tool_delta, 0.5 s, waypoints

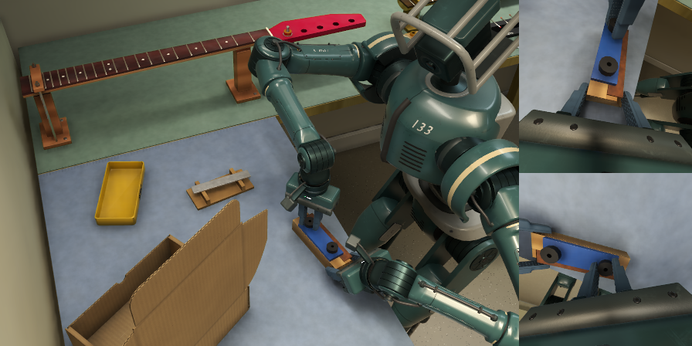R 111 1058 876, -1 100 0, -88 -1 48, 23. L 182 1094 782, -37 67 65, 84 -6 54, 58. Base. Camera 1116, 0 72 70, 100 1 0

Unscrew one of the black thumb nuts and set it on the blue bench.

R499499502501499532511 L499500501501499501497 B500500500
